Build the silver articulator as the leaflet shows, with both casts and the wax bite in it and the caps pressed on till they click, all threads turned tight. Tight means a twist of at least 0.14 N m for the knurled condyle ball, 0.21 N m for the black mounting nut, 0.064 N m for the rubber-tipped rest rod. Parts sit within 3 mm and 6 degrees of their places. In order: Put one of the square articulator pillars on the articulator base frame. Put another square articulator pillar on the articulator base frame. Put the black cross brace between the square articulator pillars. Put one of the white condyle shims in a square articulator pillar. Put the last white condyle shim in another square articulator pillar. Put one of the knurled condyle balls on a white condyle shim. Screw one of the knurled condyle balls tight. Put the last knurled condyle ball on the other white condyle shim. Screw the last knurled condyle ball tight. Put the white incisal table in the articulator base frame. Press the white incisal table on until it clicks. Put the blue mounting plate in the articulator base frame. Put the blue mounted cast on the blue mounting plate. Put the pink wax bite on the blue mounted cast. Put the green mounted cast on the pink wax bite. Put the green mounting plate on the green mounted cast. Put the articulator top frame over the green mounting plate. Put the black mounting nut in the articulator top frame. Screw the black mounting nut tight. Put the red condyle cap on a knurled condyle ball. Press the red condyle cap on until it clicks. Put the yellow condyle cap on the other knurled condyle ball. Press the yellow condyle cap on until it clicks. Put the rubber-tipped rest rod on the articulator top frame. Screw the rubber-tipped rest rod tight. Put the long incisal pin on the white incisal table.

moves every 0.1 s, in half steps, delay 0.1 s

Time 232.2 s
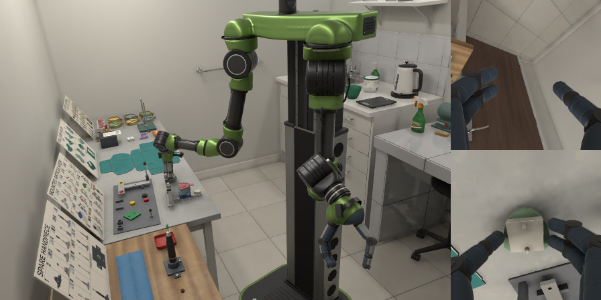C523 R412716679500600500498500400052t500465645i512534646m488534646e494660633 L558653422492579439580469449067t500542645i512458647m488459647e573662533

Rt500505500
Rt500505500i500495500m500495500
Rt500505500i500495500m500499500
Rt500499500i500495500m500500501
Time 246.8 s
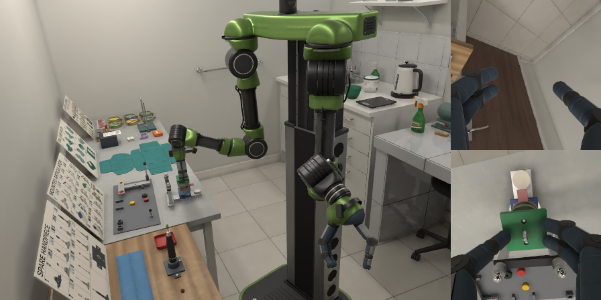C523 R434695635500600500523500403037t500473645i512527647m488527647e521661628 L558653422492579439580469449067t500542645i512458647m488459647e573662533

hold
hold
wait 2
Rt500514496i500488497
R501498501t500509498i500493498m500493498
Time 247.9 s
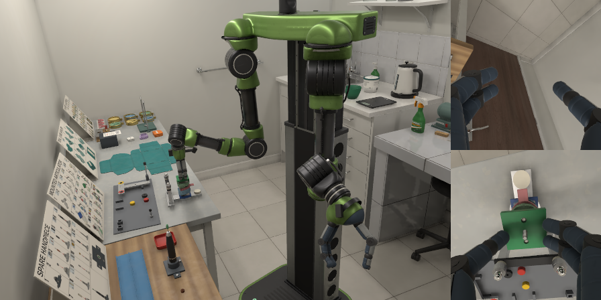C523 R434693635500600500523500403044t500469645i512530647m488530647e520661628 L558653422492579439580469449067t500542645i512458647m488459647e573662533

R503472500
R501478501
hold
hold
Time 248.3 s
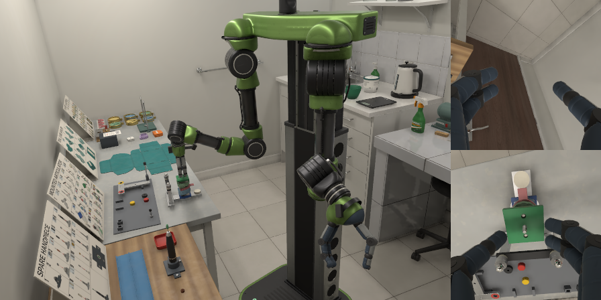C523 R434689635500600500523500403046t500468645i512531647m488531647e519662628 L558653422492579439580469449067t500542645i512458647m488459647e573662533

hold
hold
R480492510t500508500i500492500m500492500
R454486521t500511500i500488500m500488500
R421484535499498501500t500511500i500488500m500488500
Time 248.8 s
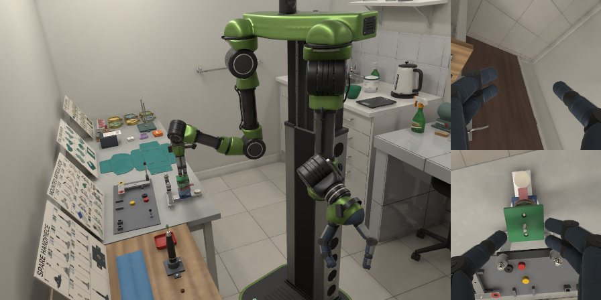C523 R433688635500600500523500403039t500471645i512528647m488528647e515662627 L558653422492579439580469449067t500542645i512458647m488459647e573662533

R396488544t500501500i500499500m500499500
R375494553t500505499i500496499m500496499
R363500558500498500500t500502500i500499500m500499500
R357506560t500506499i500494499m500494499
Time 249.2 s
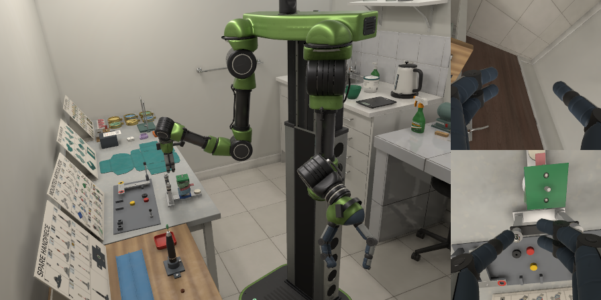C523 R414687642500600499524499403025t500479645i512521646m488521646e496661627 L558653422492579439580469449067t500542645i512458647m488459647e573662533

R356512562t500508497i500492498m500492498
R356518562500498503500t500499500i500499500m500500501
R357526560t500503499i500497499m500498499
R360538558500498503500t500498502i500502501m500502501
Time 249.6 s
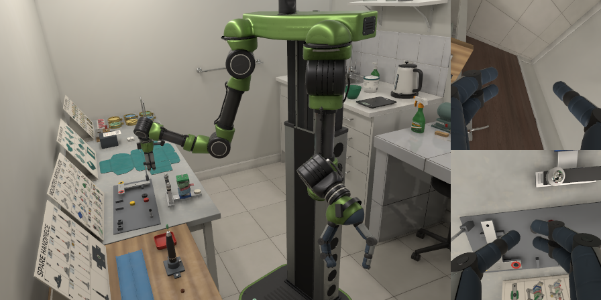C523 R390690653501600499525498403015t500483643i512515646m488516646e474654630 L558653422492579439580469449067t500542645i512458647m488459647e573662533

R365548554t500501500i500499500m500498499
R378566550500498503500t500505499i500495499m500494499
R395578542t500498501i500502501m500502501
R429584529t500502500i500499500m500499500
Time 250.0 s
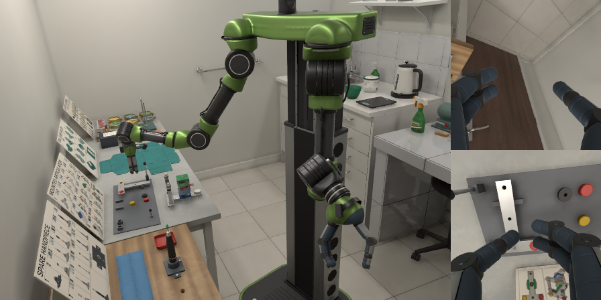C523 R367699662501600498526498403011t500486644i512513645m488513645e454642635 L558653422492579439580469449067t500542645i512458647m488459647e573662533

R461576514t500497502i500503501m500504501
R486552505t500498501m500502501
R497526500
hold
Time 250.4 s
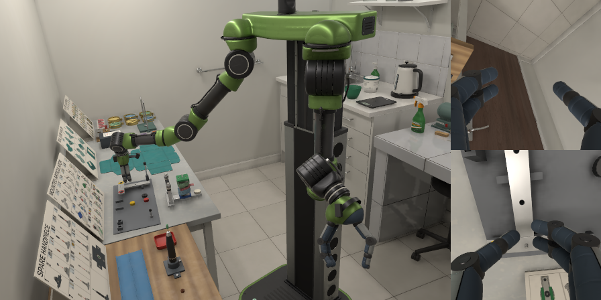C523 R359711665501600498526498403016t500483645i512515646m488516646e447636636 L558653422492579439580469449067t500542645i512458647m488459647e573662533

hold
hold
hold
hold
hold
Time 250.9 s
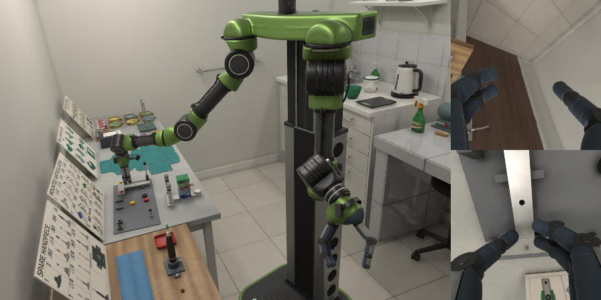C523 R359711665500600499526499403017t500482645i512516646m488517647e448637636 L558653422492579439580469449067t500542645i512458647m488459647e573662533

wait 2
R506506497
R506514497
R506520497
R504520499
R503518500
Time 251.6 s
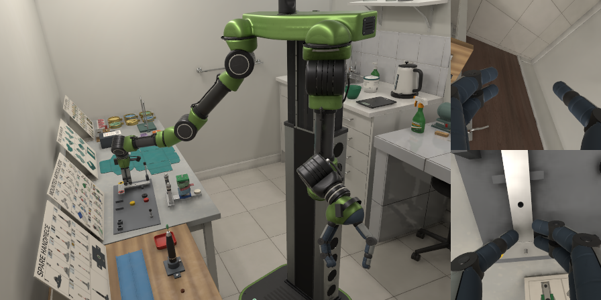C523 R360714664500600498526498403017t500482645i512516646m488517647e447636636 L558653422492579439580469449067t500542645i512458647m488459647e573662533

R503514500
hold
hold
hold
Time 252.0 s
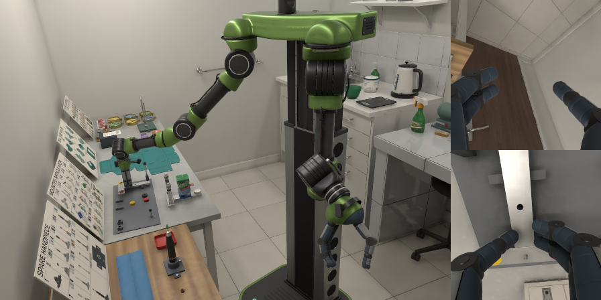C523 R360716664500600499526499403017t500483645i512516646m488517647e447636636 L558653422492579439580469449067t500542645i512458647m488459647e573662533

R503500500
R503502500
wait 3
Rt500504501i500496501m500494500
hold
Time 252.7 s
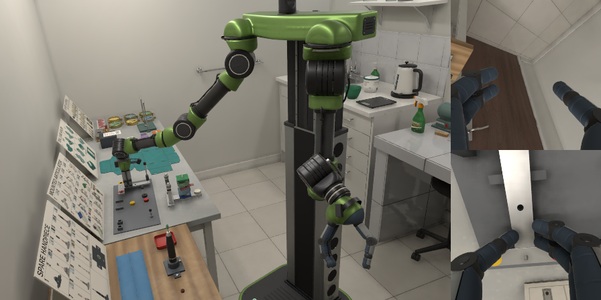C523 R360716664500600499526499403015t500483645i512516647m488516647e446636636 L558653422492579439580469449067t500542645i512458647m488459647e573662533

R503500500500500500500t500504500i500495500m500494500
Rt500500499i500494500m500494500
Rt500504498i500496498m500496498
R504500499t500512495i500492496m500492496
